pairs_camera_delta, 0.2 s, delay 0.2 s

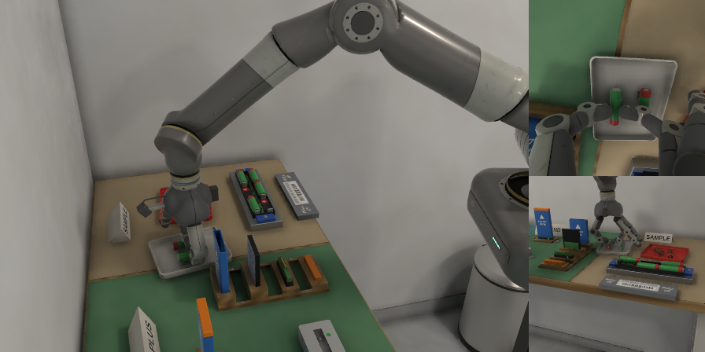R -157 164 1125, 0 86 51, -39 -47 79, 9, tips 0 -19 158, 30 117 163, 0 13 160, -30 118 163. Camera 715, -1 -87 -49

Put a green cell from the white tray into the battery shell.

position x=+4 y=-62 z=-29 rotation rx=+0.0 ry=+0.0 rz=+0.0 grip=-9 thumb thumb_x=+0 thumb_y=+10 thumb_z=-5 index index_x=+0 index_y=-13 index_z=+9 middle middle_x=+0 middle_y=-13 middle_z=-7 ring ring_x=+0 ring_y=-12 ring_z=+9
